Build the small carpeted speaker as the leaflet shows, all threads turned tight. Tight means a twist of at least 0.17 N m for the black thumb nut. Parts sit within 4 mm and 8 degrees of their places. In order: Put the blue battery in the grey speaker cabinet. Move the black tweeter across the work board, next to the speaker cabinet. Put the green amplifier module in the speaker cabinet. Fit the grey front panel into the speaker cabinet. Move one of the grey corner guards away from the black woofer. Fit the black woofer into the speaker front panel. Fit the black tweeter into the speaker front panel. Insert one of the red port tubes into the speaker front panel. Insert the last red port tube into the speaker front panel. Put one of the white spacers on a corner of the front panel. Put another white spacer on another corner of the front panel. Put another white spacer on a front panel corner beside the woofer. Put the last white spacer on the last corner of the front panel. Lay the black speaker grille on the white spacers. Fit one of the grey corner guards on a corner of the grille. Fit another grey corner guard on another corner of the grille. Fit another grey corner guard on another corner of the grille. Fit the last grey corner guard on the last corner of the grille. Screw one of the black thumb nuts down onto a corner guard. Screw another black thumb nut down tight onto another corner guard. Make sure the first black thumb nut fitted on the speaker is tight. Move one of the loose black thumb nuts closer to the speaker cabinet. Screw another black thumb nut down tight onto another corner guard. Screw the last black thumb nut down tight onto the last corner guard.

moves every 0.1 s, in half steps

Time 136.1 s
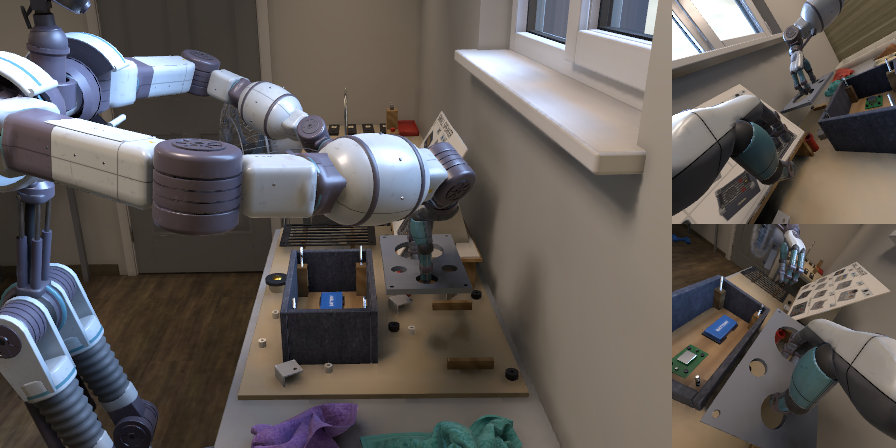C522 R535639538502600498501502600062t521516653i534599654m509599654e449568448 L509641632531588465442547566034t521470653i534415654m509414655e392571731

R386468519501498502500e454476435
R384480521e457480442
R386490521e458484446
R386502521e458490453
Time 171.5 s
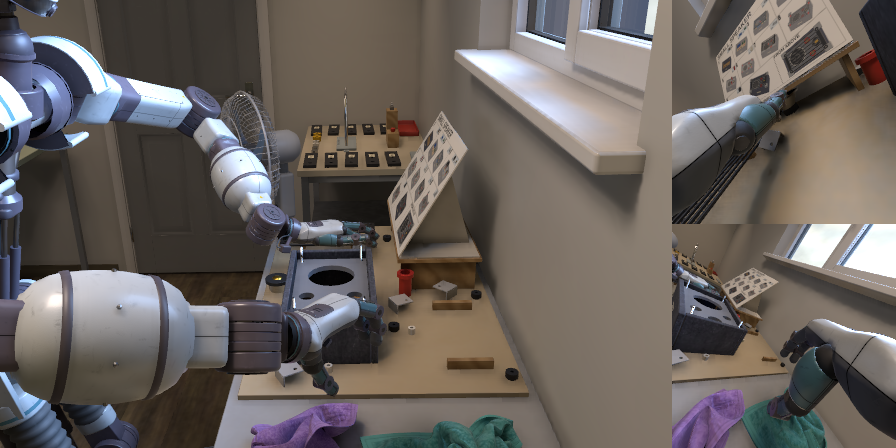C522 R500640456532588534560453565081t521507653i534609655m509608655e370573376 L500682639546586519420550467004t573372592i531358648m506338647e393594700

L473396500e468446529
L468408496e467454527
L474434498e474470520
L488464499
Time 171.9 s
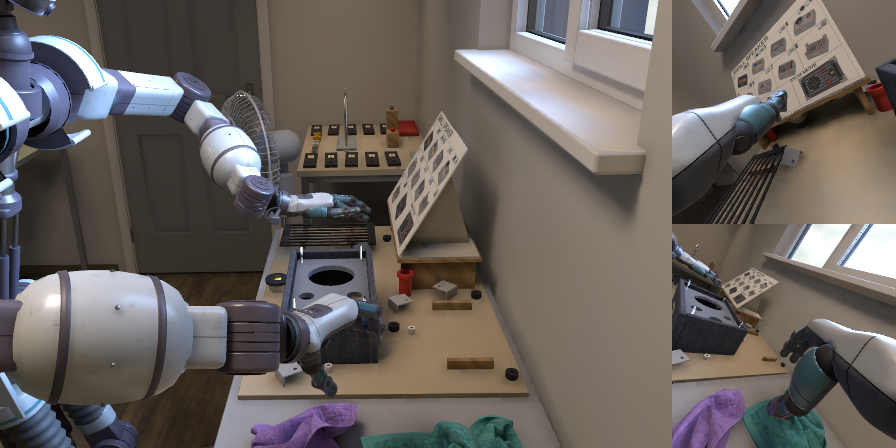C522 R500641456532588534560453565081t521507653i534609655m509608655e370573376 L494664639546587519420550467004t573372592i531358648m506338647e387585706

L496488499
hold
hold
hold
hold
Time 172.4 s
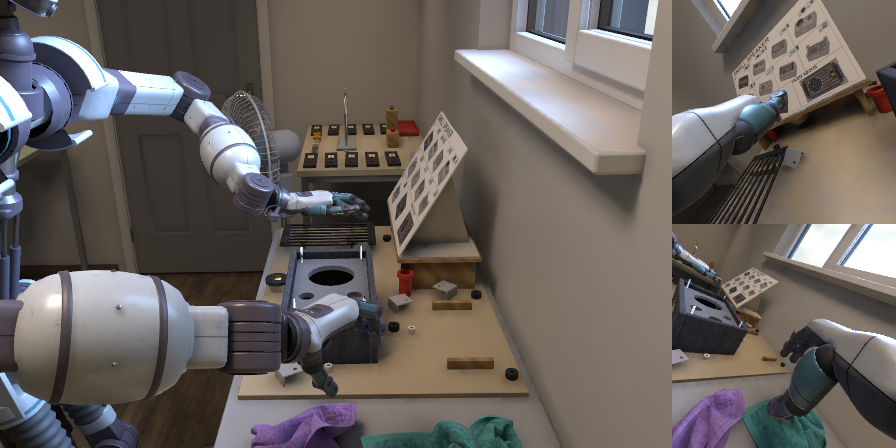C522 R500641456532588534560453565081t521507653i534609655m509608655e370573376 L494664639546587519420550467004t573372592i531358648m506338647e387584706

Lt503502502
Lt523523514i501503501m500505502
Lt526558537i502507504m502515506
Lt500591553i502509504m503525507
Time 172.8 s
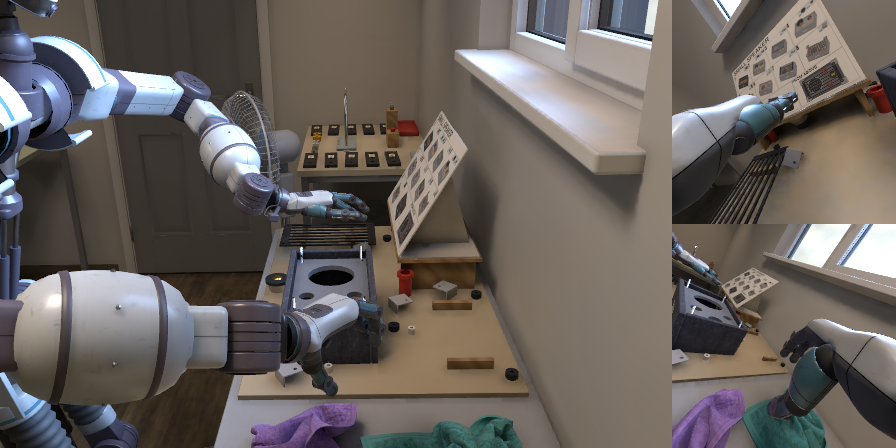C522 R500641456532588534560453565081t521507653i534609655m509608655e370573376 L494664639546587519420550467020t593395607i532363651m506344650e387584706

Lt447608548i502507503m503525505
Lt431586526m501517502
Lt448551505
Lt478523496m500502500
